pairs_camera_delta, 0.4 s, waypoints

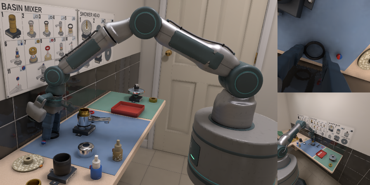R -364 171 906, -24 95 21, -12 18 -98, 55. Base. Camera 472, 7 -95 -30

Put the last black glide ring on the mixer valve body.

position x=+1 y=-6 z=-2 rotation rx=-1.0 ry=-0.3 rz=+0.1 grip=-5 | base forward=+0 left=+0 turn_left=+0.0
